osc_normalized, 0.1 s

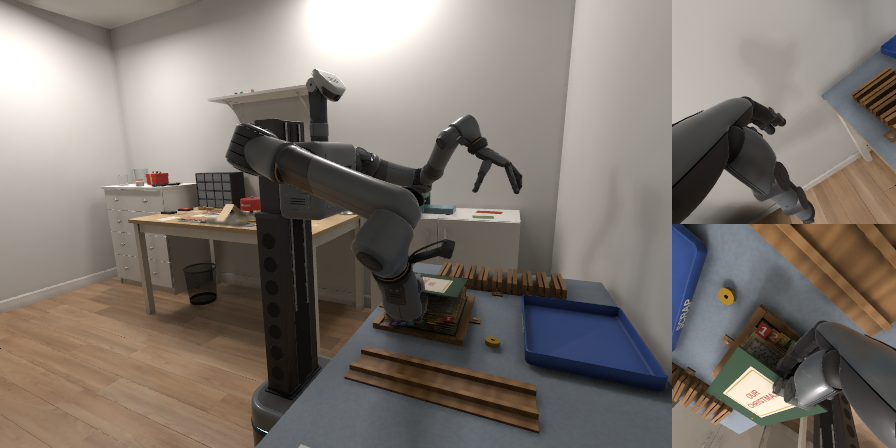R 501 -414 85, -1 98 -18, 2 -18 -98, 0, tips 17 40 123, 24 53 125, 6 53 124, -13 42 57. L 598 154 233, 0 0 -100, -100 0 0, 96, tips 17 13 122, 29 -106 123, 6 -107 125, -18 -107 121. Base. Camera 655 -1051 348, -46 87 -19, 89 46 -3

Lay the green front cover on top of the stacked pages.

[0.001, 0.005, 0.015, -0.027, -0.003, 0.001, 0.99, 0.007, 0.000, -0.006, 0.000, -0.006, -0.006, 0.000, 0.003, 0.008, -0.001, 0.011, -0.009, 0.000, 0.000, 0.000, 0.000, 0.000, 0.000, -1.00, 0.000, 0.000, 0.000, 0.000, 0.000, 0.000, 0.000, 0.000, 0.000, 0.000, 0.000, 0.000, 0.000, 0.000, 0.000]
